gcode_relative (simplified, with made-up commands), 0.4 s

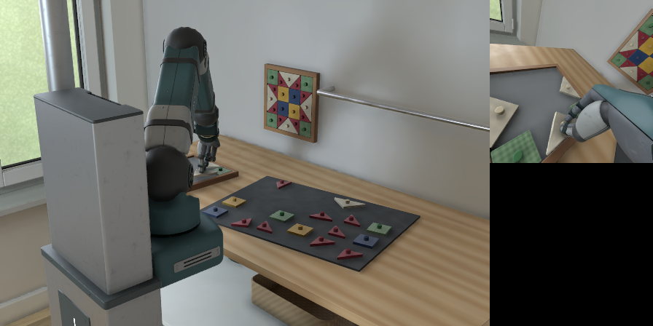R 509 475 48, -17 15 -97, 89 45 -8, 0, tips 16 35 124, 16 55 125, 7 44 68. Base. Camera -555 -965 710, 61 71 -34, 76 -65 0

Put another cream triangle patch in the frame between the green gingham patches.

G91 G1 X0.1 Y-2.5 Z-7.5
M100 (thumb) -0.5 -2.8 1.0
M100 (index) -0.8 3.0 1.5
